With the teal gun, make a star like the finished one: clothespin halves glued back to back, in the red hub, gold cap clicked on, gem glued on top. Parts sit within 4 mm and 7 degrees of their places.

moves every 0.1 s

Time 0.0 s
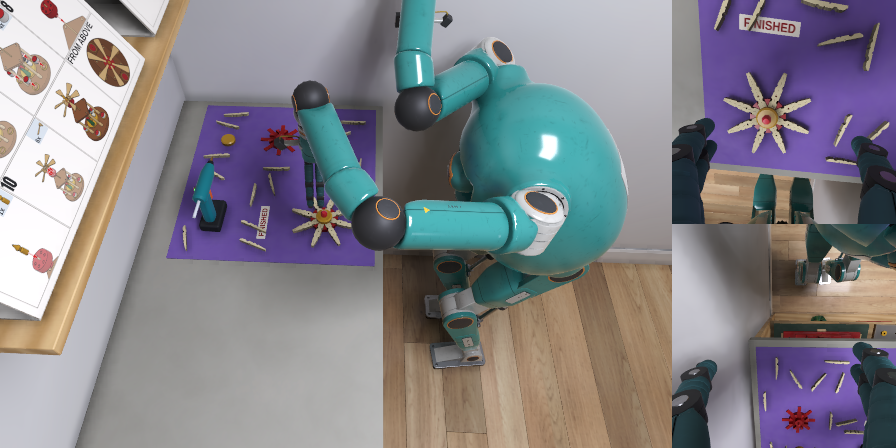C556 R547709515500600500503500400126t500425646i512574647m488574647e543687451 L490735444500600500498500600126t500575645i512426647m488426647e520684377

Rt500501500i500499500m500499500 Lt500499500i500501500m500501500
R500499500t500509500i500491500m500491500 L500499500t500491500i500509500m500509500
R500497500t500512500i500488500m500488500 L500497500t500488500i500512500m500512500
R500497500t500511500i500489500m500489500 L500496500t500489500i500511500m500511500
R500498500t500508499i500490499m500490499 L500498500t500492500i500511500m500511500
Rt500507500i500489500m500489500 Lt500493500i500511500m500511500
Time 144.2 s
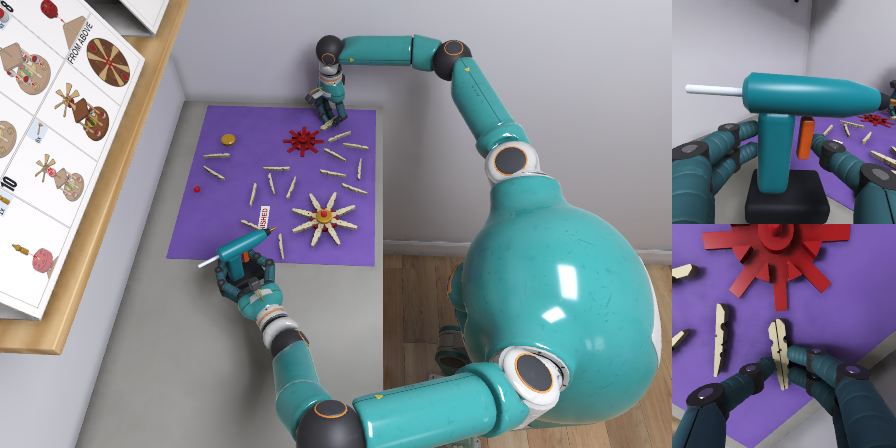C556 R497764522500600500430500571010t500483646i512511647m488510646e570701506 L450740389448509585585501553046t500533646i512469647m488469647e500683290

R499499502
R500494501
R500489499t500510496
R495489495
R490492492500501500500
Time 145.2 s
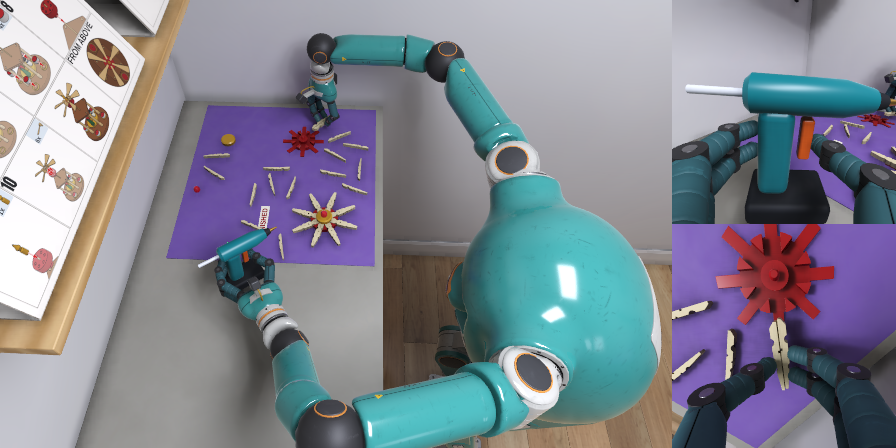C556 R492760517500600501431500572009t500484646i512511647m488511647e566700505 L450740389448509585585501553046t500533646i512469647m488469647e500683290

hold
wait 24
R500503500499502500500
R500506499499504500500
R500507499
R499505499
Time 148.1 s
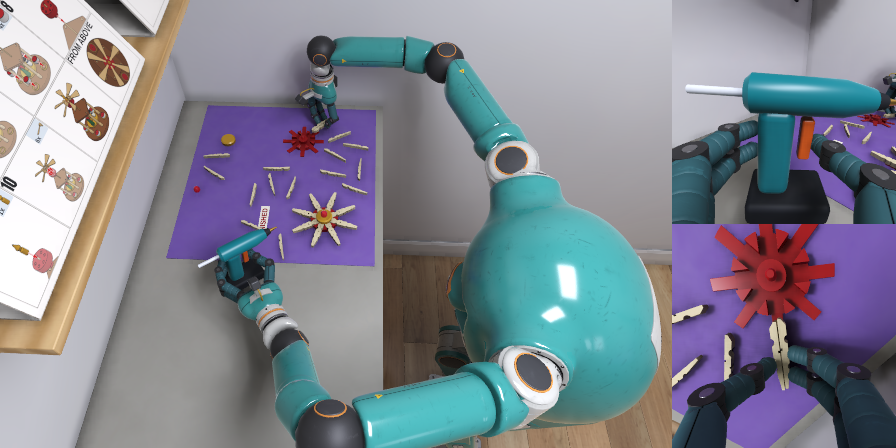C556 R492762517500600500434500575009t500484646i512511647m488511647e566701505 L450740389448509585585501553046t500533646i512469647m488469647e500683290

R497503497
R495501495
R493500493
R493500493
R494500494
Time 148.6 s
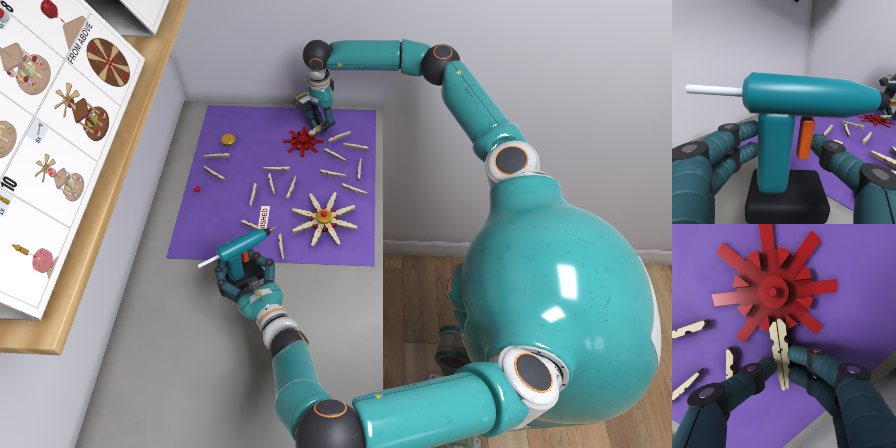C556 R489763514500600500434500575009t500484646i512511647m488511647e563702504 L450740389448509585585501553046t500533646i512469647m488469647e500683290

R495500495
R496502497
R498504498t500507498i500495499m500496499
Rt500502499i500498499m500499499
R501501500t500499500i500501500m500501500
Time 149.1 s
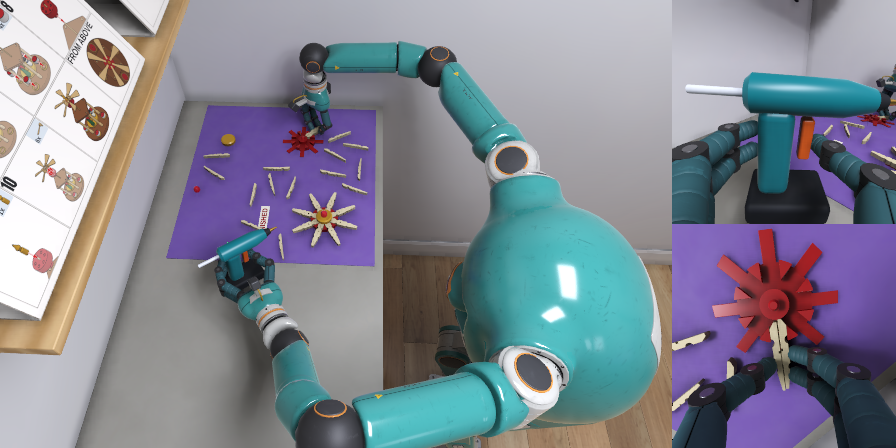C556 R488764513500600500434500575010t500485646i512512647m488512647e562703503 L450740389448509585585501553046t500533646i512469647m488469647e500683290

Rt500497500i500502500m500502500
Rt500496500i500503500m500503500
Rt500496500i500504500m500504500
R500500500t500498500i500505500m500505500
Rt500501500
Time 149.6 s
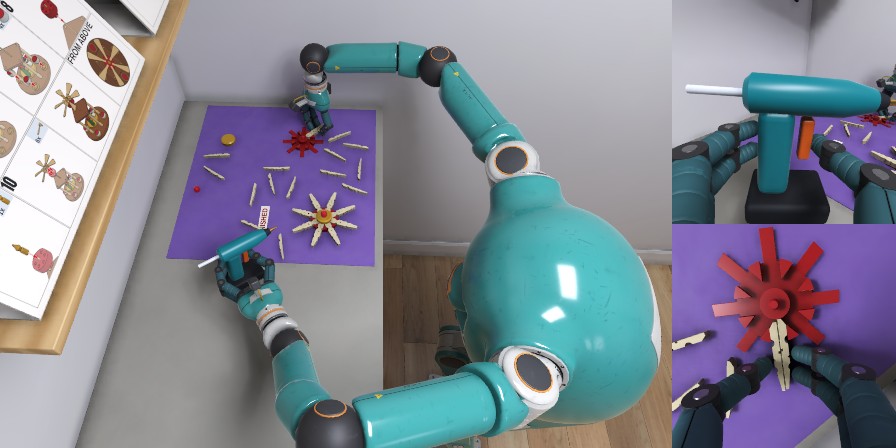C556 R488764513500600500434500575019t500480646i512516647m488516647e562703503 L450740389448509585585501553046t500533646i512469647m488469647e500683290

Rt500501500
hold
hold
R500488499
R499477495500501500500t500501500i500499500m500499500
R493475481500508501500
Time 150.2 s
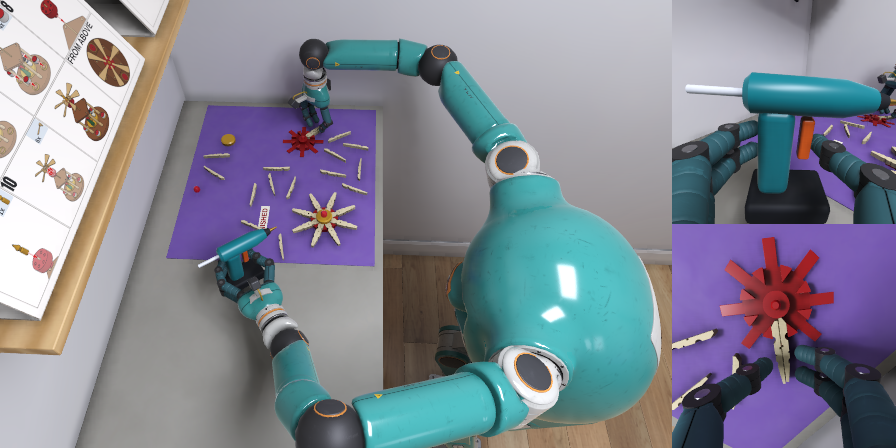C556 R487759512500600500434500575020t500481646i512518647m488518647e562701503 L450740389448509585585501553046t500533646i512469647m488469647e500683290

R486481465499516501500e489492495
R480487452499522500500e481493491
R477492446500525500500
R476496443500526500500
R476497443499526500500
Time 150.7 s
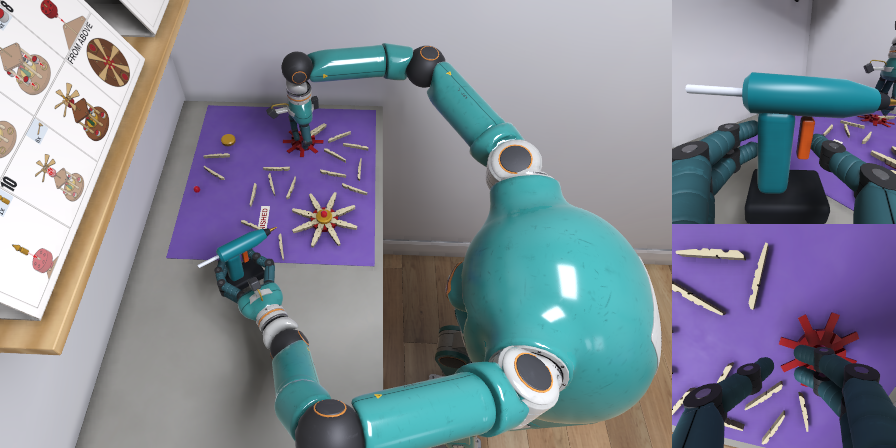C556 R478753487500600500468500595018t500482646i512518647m488517647e552699497 L450740389448509585585501553046t500533646i512469647m488469647e500683290

R477499444499526500500
R477501443500526501500
R477502443500526501500
R477503443500526500500e470498470
R477504443499526500500
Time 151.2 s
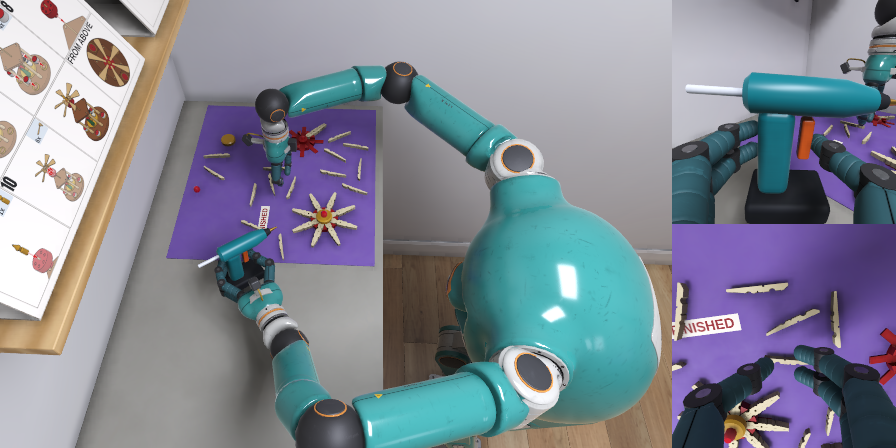C556 R466753456500600500515500599018t500482646i512518647m488517647e536699484 L450740389448509585585501553046t500533646i512469647m488469647e500683290

R477504444499526501500
R479506449500524501500
R481505455500521501500
R487504467500515501500
R492503479500510500500
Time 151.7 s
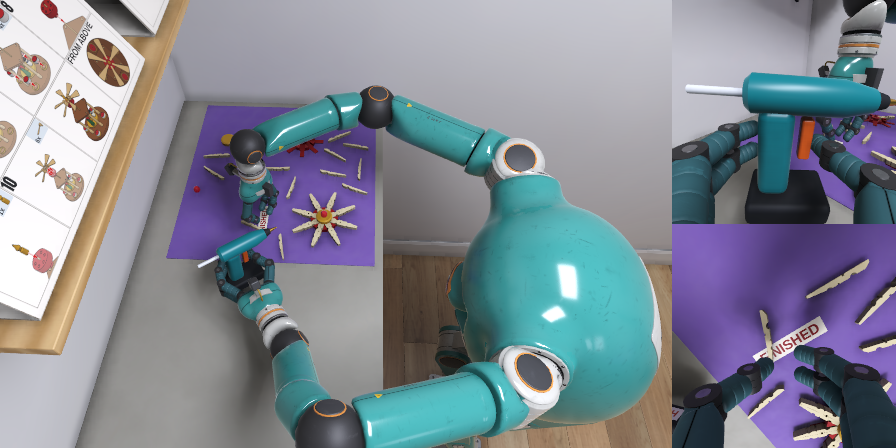C556 R456756431500600500552500585018t500482646i512518647m488517647e523701466 L450740389448509585585501553046t500533646i512469647m488469647e500683290

R496501491
hold
hold
hold
R499507500
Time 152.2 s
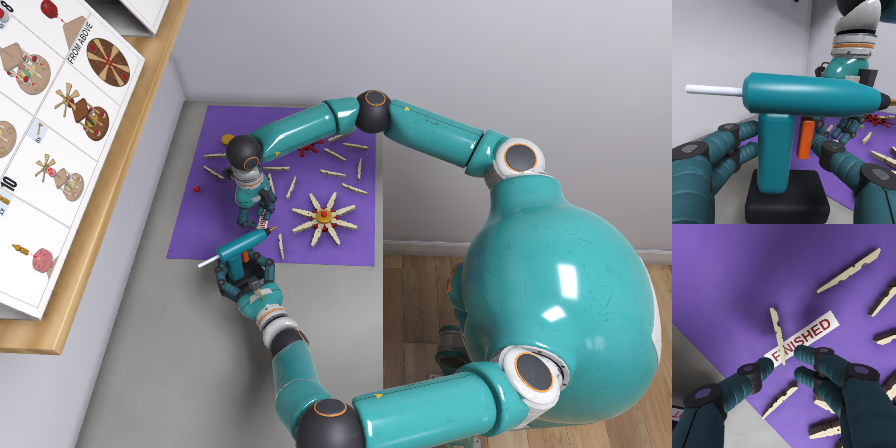C556 R455757429500600500556500583018t500482646i512518647m488517647e522701463 L450740389448509585585501553046t500533646i512469647m488469647e500683290

R498514500499500501500
R499516500
R500514500t500504500i500494500m500495500
R500512500t500505500m500494500
R500509500t500505500i500493500m500494500
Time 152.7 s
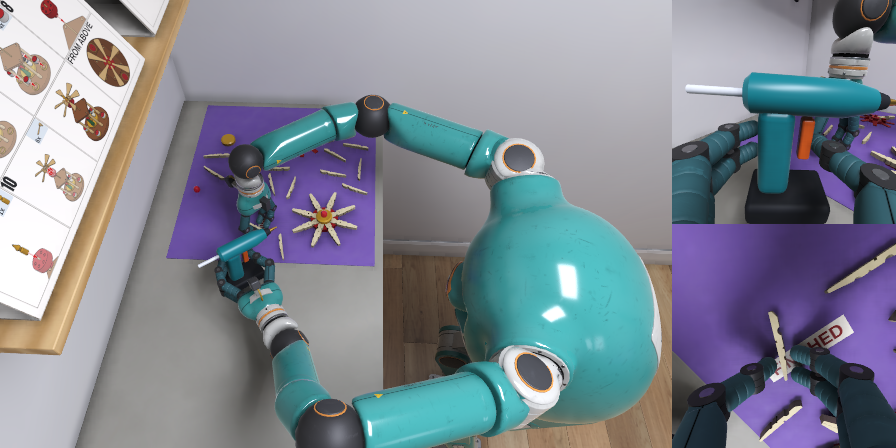C556 R455764428499600499556501583011t500485646i512513647m488513647e521705464 L450740389448509585585501553046t500533646i512469647m488469647e500683290

R500505500t500505500i500493499m500494499
Rt500505500i500493500m500494500
Rt500505500i500494500
Rt500501500i500499500m500494500
Rt500502499i500497499m500497499
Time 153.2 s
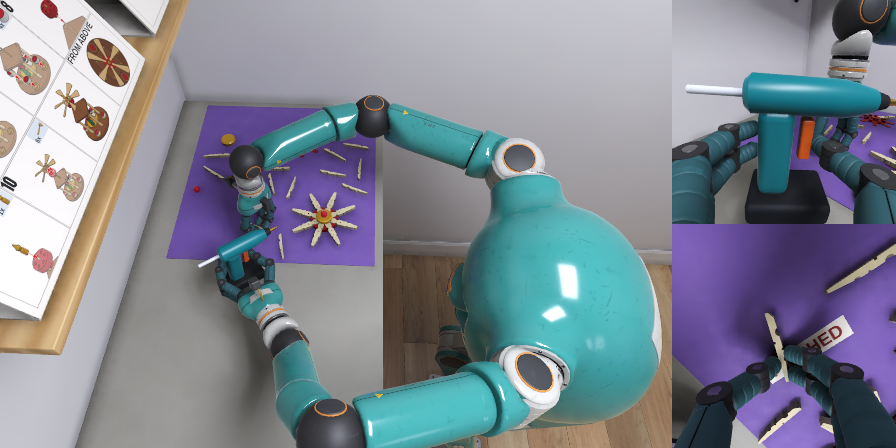C556 R455764429499600500556501583003t500489646i512508648m488510648e522705464 L450740389448509585585501553046t500533646i512469647m488469647e500683290

Rt500505497i500494497m500495497
Rt500509496i500492496m500493496
Rm500493497
R500500499
R500491499
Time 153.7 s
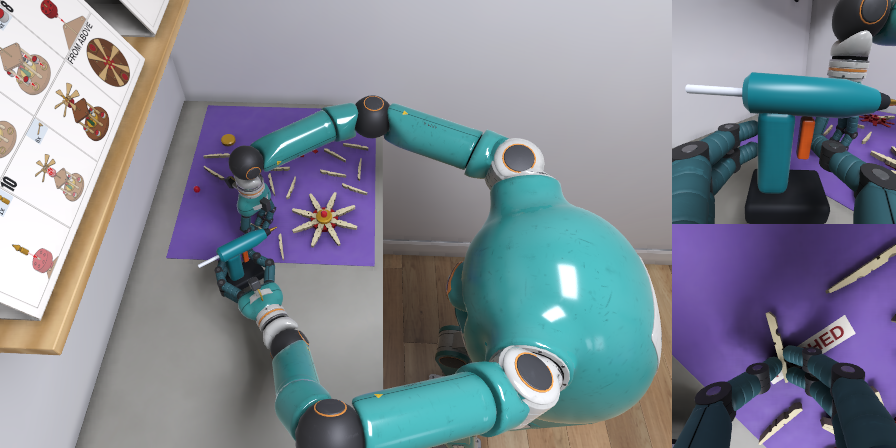C556 R455764428499600500556501583001t500490645i512507647m488509646e521705464 L450740389448509585585501553046t500533646i512469647m488469647e500683290

R502479499
R509467496500502500500
R518461491500504500500
R529460487500506500500
R538463482500507500500
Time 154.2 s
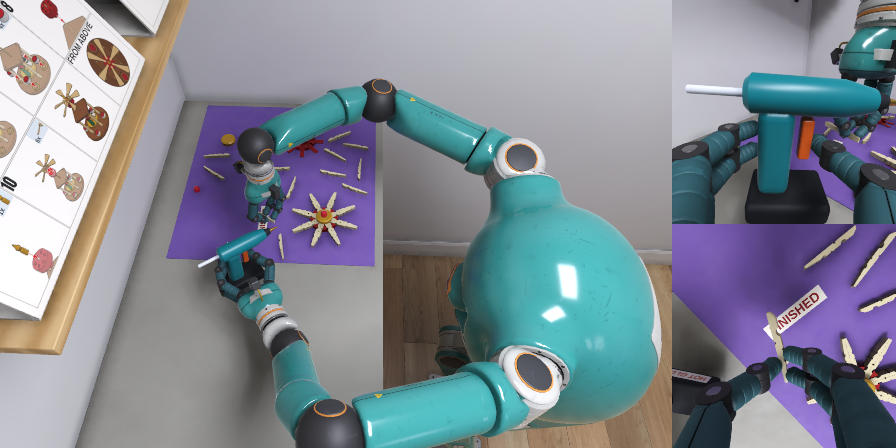C556 R464746424499600500561501579001t500490645i512507647m488509646e524697467 L450740389448509585585501553046t500533646i512469647m488469647e500683290

R542466480500509501500
R544468479500511500500
R543469478500512500500e511479507
R537471476500512500500e508478501
R516478474500508500500
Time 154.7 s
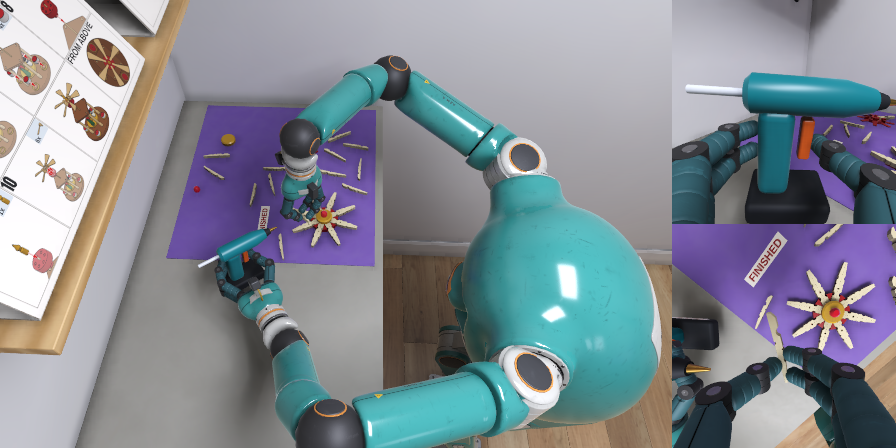C556 R485729413497600501576502565001t500490645i512507647m488509646e530686473 L450740389448509585585501553046t500533646i512469647m488469647e500683290

R492486472500504499500
R481495477
R481498485
R486500491
R490500493
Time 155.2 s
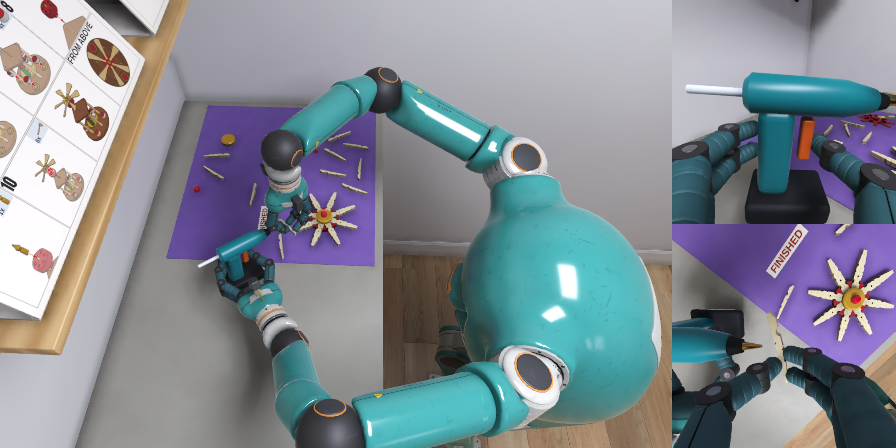C556 R478727404498600501577500564001t500490645i512507647m488509646e525684461 L450740389448509585585501553046t500533646i512469647m488469647e500683290

R494500496
hold
hold
hold
Lt500490497i500507498m500506499
Lt500486496i500510497m500509498
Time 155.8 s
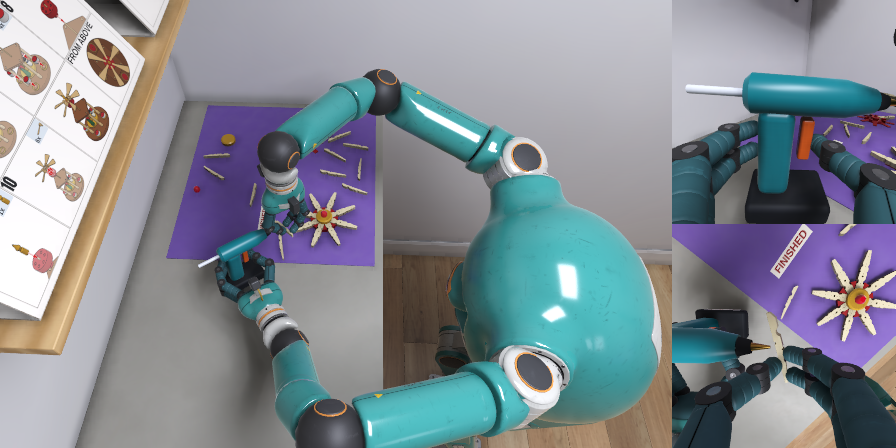C556 R476727403498600501577501564001t500490645i512507647m488509646e524684459 L450740389448509585585501553046t500532646i512470647m488469647e500683290

Lt500485496i500511497m500510498
Lt500487497
Li500510498m500509499
hold
Lt500490498i500509499m500508499
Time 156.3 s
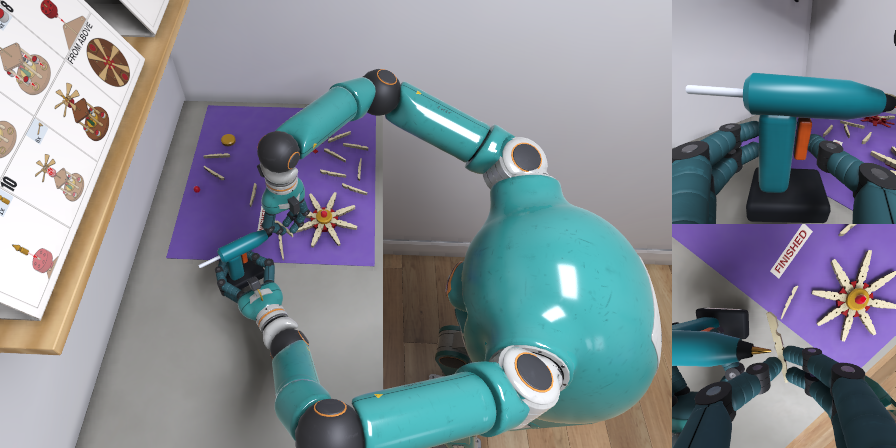C556 R476727403498600501577501564001t500490645i512507647m488509646e524684459 L450740389448509585585501553041t500529645i512471646m488471647e500683290

Lt500492498i500507499m500506499
Lt500494499i500506499m500505499
Lt500494499i500505499m500504499
Lt500494499
Lt500494499i500505499
Lt500495499i500505499m500504499
Li500504499
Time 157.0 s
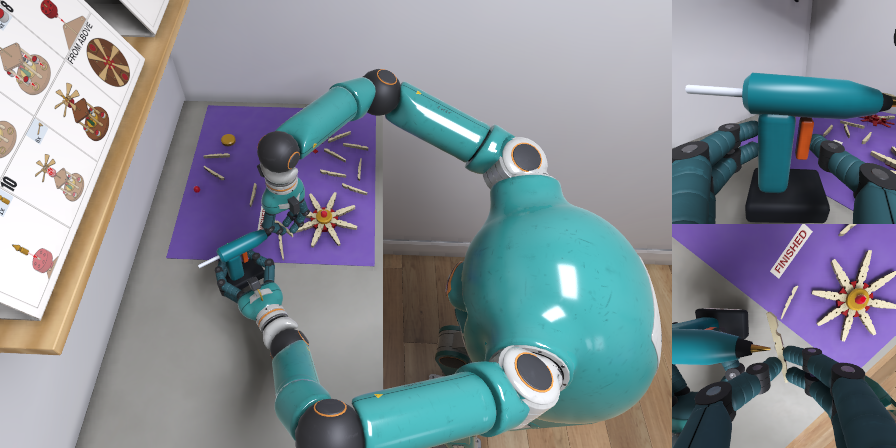C556 R476727403498600501577501564001t500490645i512507647m488509646e524684459 L450740389448509585585501553045t500532646i512470646m488469647e500683290

hold
hold
Rt500509496m500495498 Lm500504500
hold
hold
R509500506
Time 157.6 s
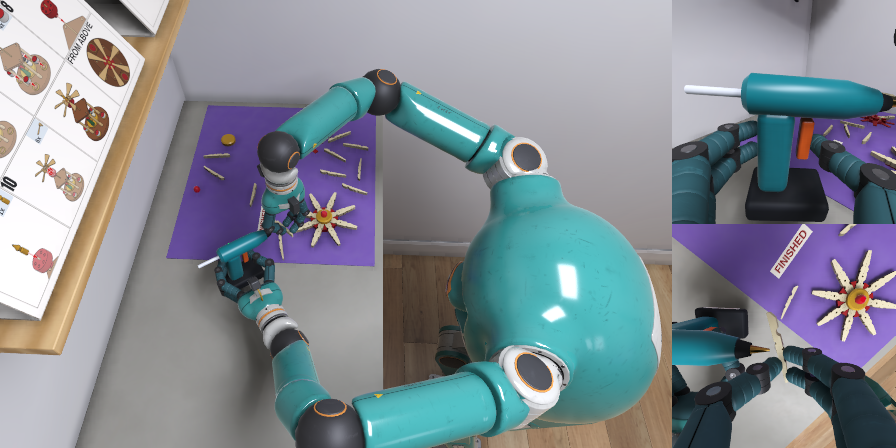C556 R476727403498600501577501564001t500490645i512507647m488509646e524684459 L450740389448509585585501553045t500532646i512469646m488469647e500683290

R518501514
R520503525499503500500
R515506535498506499500
R501511544496511498500
R487515550494515498500
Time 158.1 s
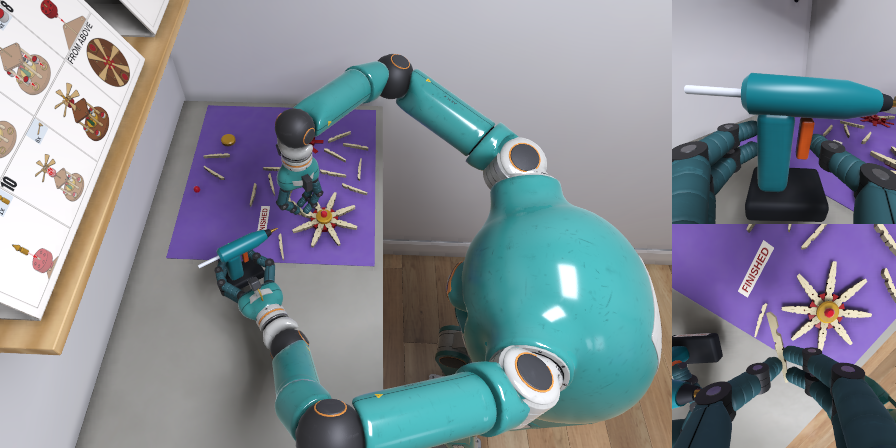C556 R482731421499600497584502554001t500490645i512507647m488509646e532686475 L450740389448509585585501553045t500532646i512469646m488469647e500683290

R480518553494518497500 Lt500495499
R479518553495519497500
R479520552495519497500
R480523551495518496500
R481528548496515496500
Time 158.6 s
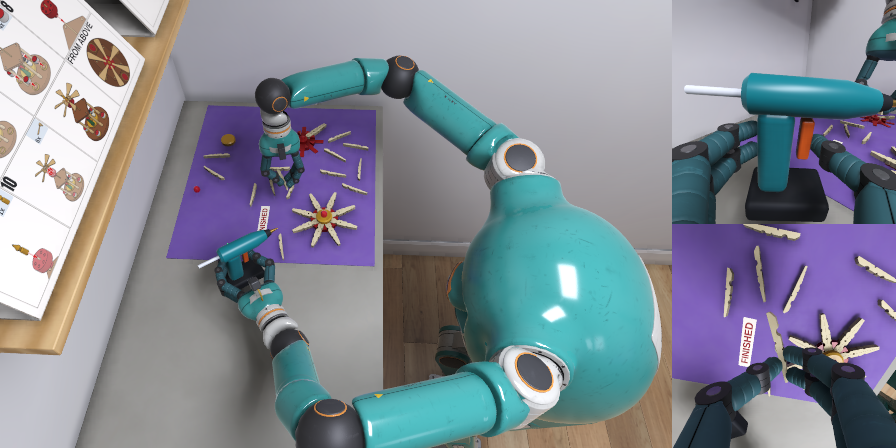C556 R470742448504599486597499523001t500490645i512507647m488509646e537694484 L450740389448509585585501553046t500532646i512469646m488469647e500683290

R483532543497512498500
R487532534498509498500
R491530524499507498500
R494524513500504499500
R497518506e500504500
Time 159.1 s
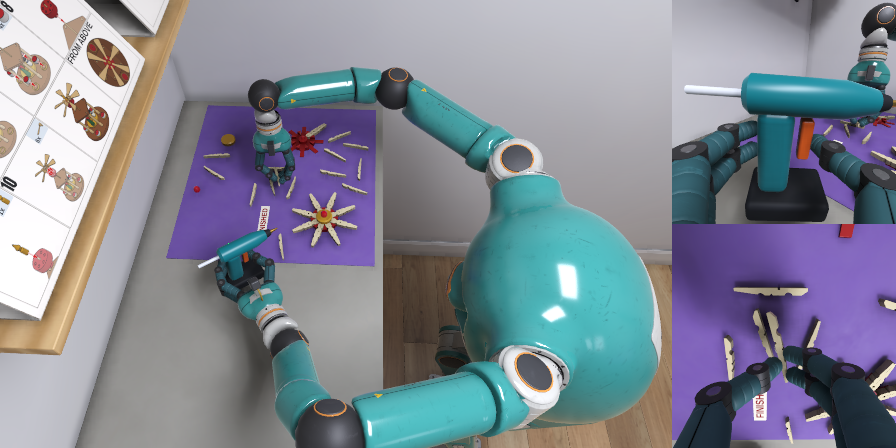C556 R464757462505598483599496510001t500490645i512507647m488509646e535703484 L450740389448509585585501553046t500532646i512469646m488469647e500683290

R499509502
R500502500500500501500
hold
hold
R497505498501501503500
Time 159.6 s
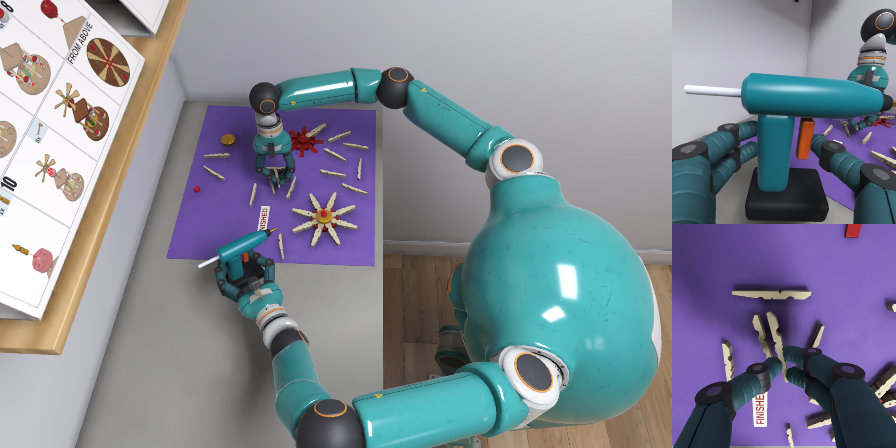C556 R464759462504598483600498509001t500490645i512507647m488509646e536703484 L450740389448509585585501553046t500532646i512469646m488469647e500683290

R495510497501501505500
R495508498500500504500
R495503499t500506497i500494498m500497499
Rt500502499i500498499m500499499
R499500499t500499500i500501500m500501500
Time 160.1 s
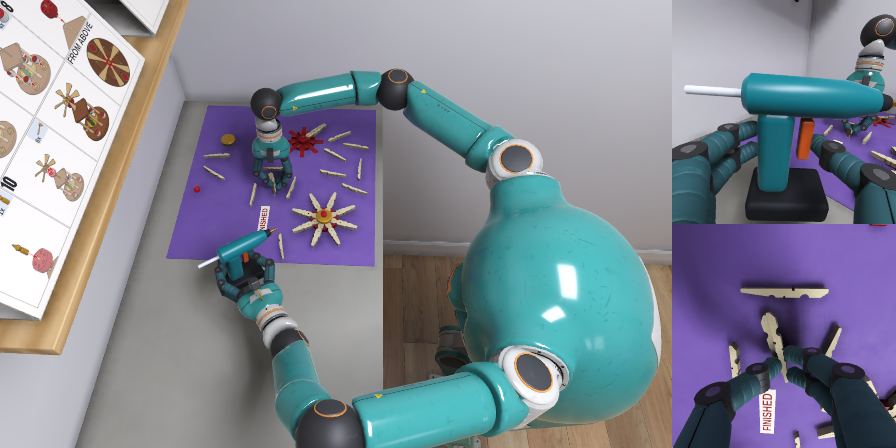C556 R462762461499599483600502509002t500489645i512508647m488510646e536704485 L450740389448509585585501553046t500532646i512469646m488469647e500683290

Rt500498500i500502500m500502500
R500500500t500497500i500503500m500503500
Rt500496500i500504500m500504500
Rt500492500i500510500m500508500
Rt500494500
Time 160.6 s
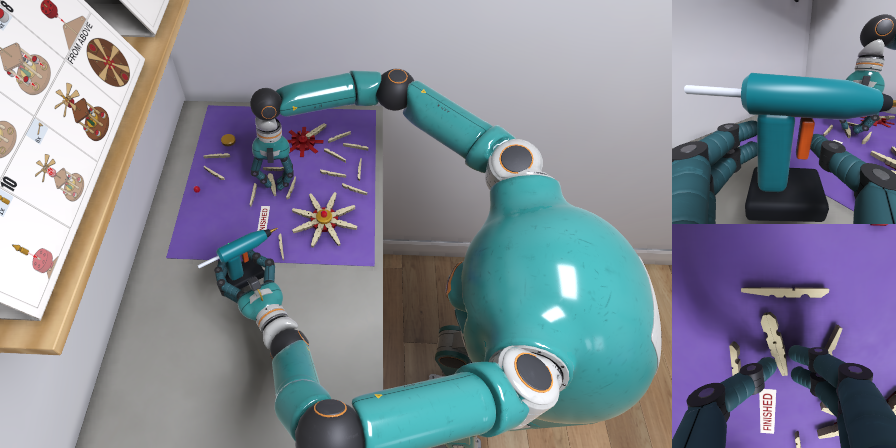C556 R462762461499599483600502509012t500484646i512513647m488514647e536704485 L450740389448509585585501553046t500532646i512469646m488469647e500683290

hold
hold
hold
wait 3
R498501500506495500500
R497503501511489500500
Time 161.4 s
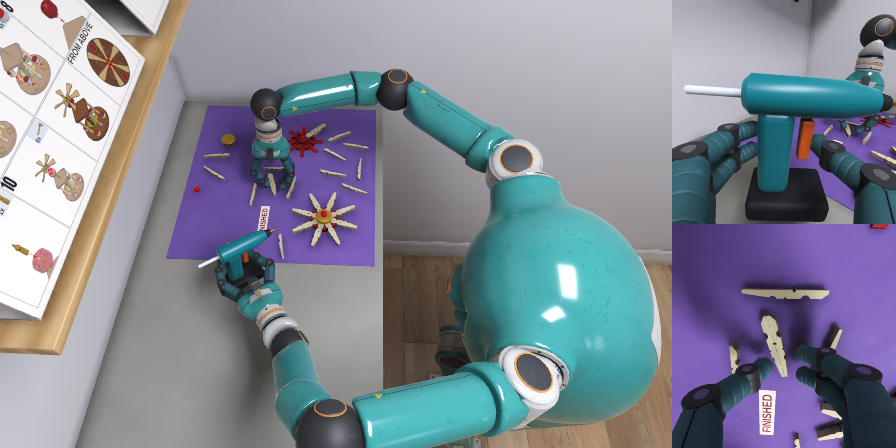C556 R461762461500599486599502512021t500480645i512519647m488519647e535704484 L450740389448509585585501553046t500532646i512469646m488469647e500683290

R496505500512488500500
R497507500510491500500t500504500i500495499m500496500
R499506500506495500500t500505500i500494499m500495500
R500504500t500505500i500494500m500495500
Rt500505500i500495500m500495500
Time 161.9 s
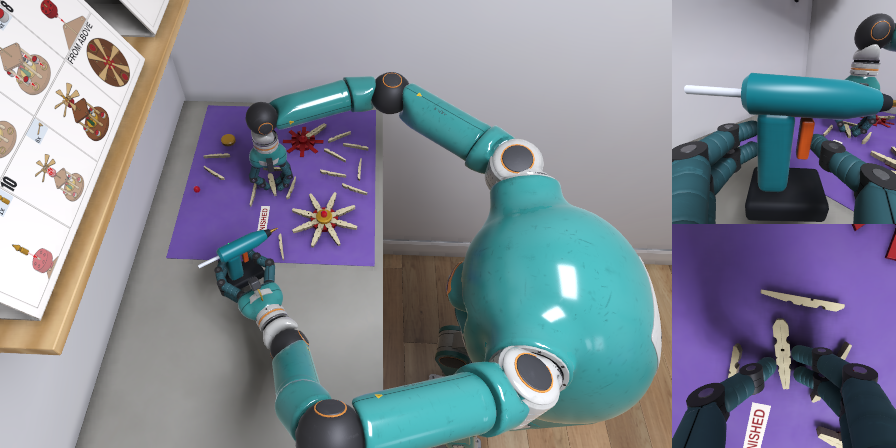C556 R460765462500600500597500526014t500485645i512515647m488516647e533703481 L450740389448509585585501553046t500532646i512469646m488469647e500683290

Rt500505500i500495500m500495500
Rt500501500i500499500m500494500
Rt500499500
Rm500493499
Rm500492499
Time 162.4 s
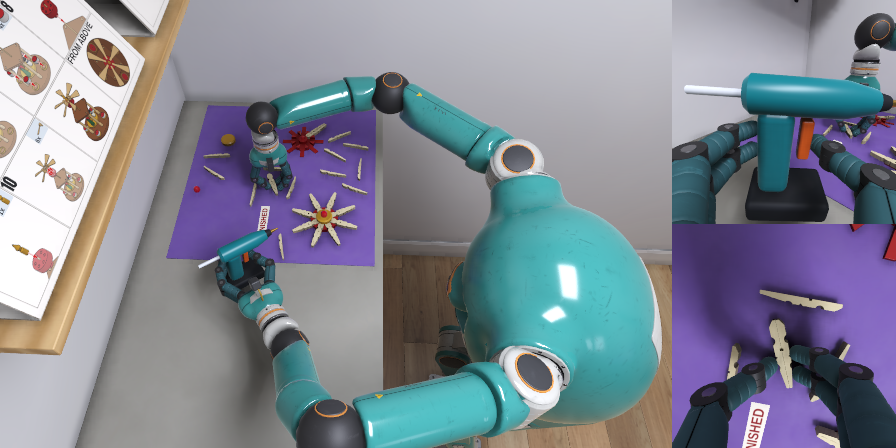C556 R460764462500600500597499526012t500485646i512514647m488515648e533703481 L450740389448509585585501553046t500532646i512469646m488469647e500683290

hold
Rm500492499
Rm500492499
R498504500500500501500t500505498i500496499m500495498
Rt500508497i500494498m500493497
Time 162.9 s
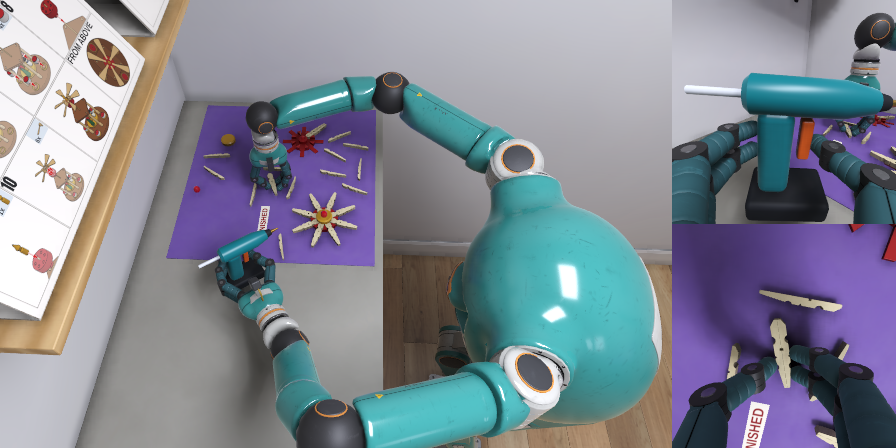C556 R460764462500600500597500526011t500485646i512513647m488513648e533703481 L450740389448509585585501553046t500532646i512469646m488469647e500683290

Rt500509496i500493497m500492496
Rt500508497 Li500504500m500505499
hold
R500499500
R500487501
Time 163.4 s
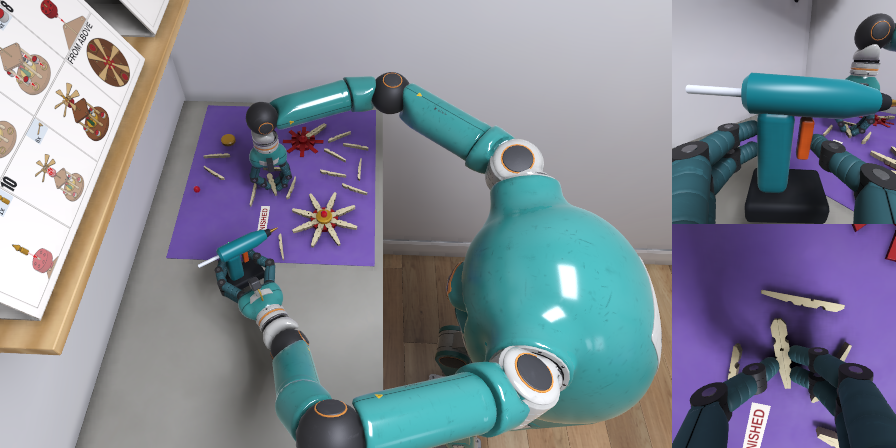C556 R460764462500600500597500526008t500487645i512512646m488512647e533703481 L450740389448509585585501553046t500532646i512469647m488469647e500683290

R504476505499503500500
R517475519499510500500
R530484532500517500500
R535495539500520500500t500499502i500500502m500500502
R533503537500518500500m500500502
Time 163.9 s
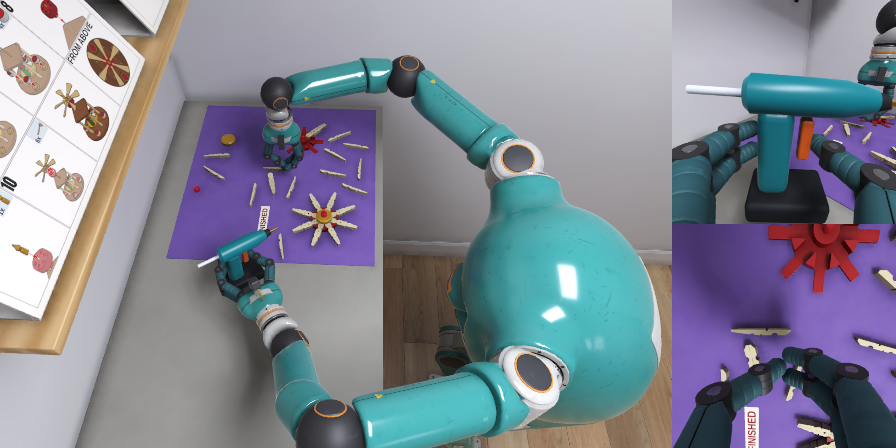C556 R470755474500600500600500505000t500493643i512507645m488506645e543698491 L450740389448509585585501552046t500532646i512469647m488469647e500683290

R524505527499514500500t500500502i500499502m500499502
R514504516499509500500t500502502i500497501m500498501
R507502507t500501499i500498499m500498499
Rt500505498i500495498m500495498
R500500500t500508496i500494497m500493497
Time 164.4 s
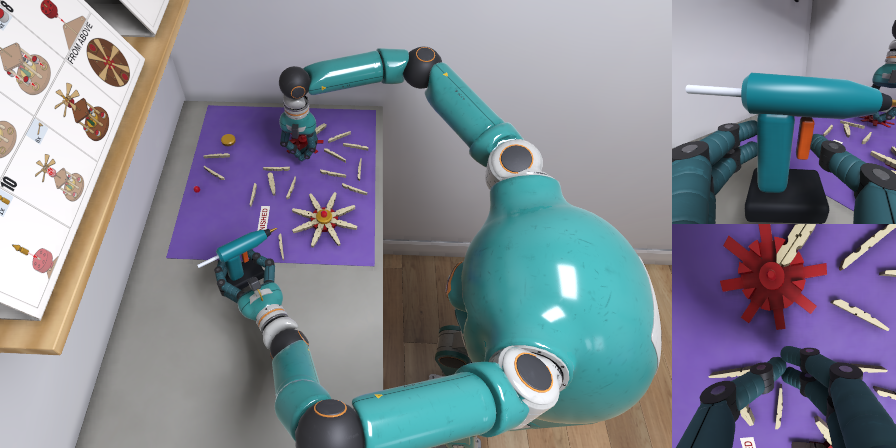C556 R478757482500600499600500491000t500494644i512504646m488504646e552698497 L450740389448509585585501553046t500532646i512469647m488469647e500683290

Rt500507497i500495498m500495498
R498500498500499500500t500503499i500498499m500498499
R492498491501496500500t500497500i500503500m500503500
R484497483501492500500t500489501i500511501m500511501
R475496473501487500500t500486501i500514501m500515501
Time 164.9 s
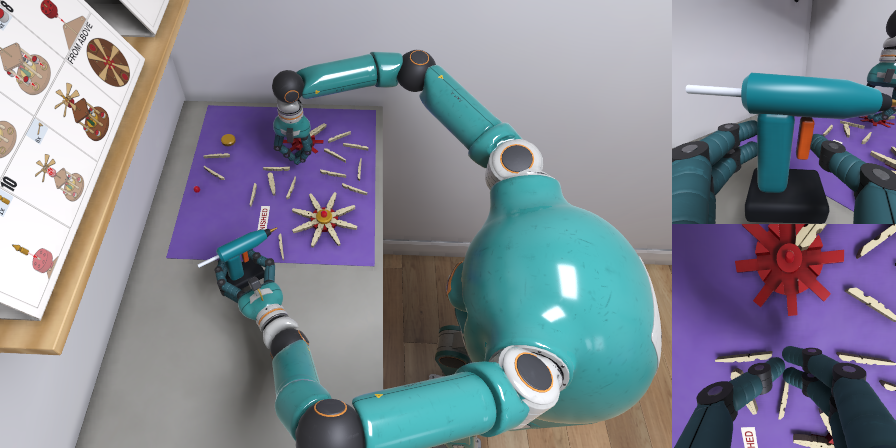C556 R473756477500600500600500499002t500490645i512509646m488509646e548699494 L450740389448509585585501553046t500532646i512469647m488469647e500683290

R470497467500485499500t500488501i500512501
R471499468500485500500
R476501474501487500500t500497500
R483501482501491500500
R489501488500495500500i500501500
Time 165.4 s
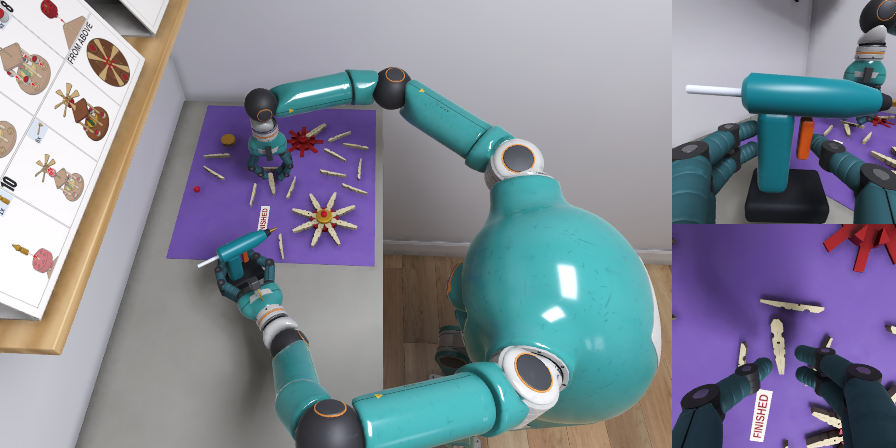C556 R461756463501600501598499521021t500480645i512518647m488519647e533700481 L450740389448509585585501553046t500532646i512469647m488469647e500683290

R495501495500498501500
R499501499500499501500
R501500500
hold
R500502500
